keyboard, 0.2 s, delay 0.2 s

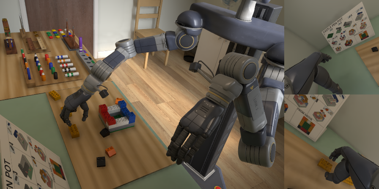R -198 643 723, 1 100 0, -88 1 -48, 45, tips 15 17 124, 24 76 125, 6 77 125, -10 40 66, -21 40 59. L 169 430 431, 0 100 0, 74 0 67, 96, tips 15 12 123, 21 -106 124, 4 -106 125, -13 -107 122, -28 -104 102. Base. Camera 718, 7 55 83, 99 -12 0

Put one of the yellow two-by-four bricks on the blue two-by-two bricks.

R> f1 x1
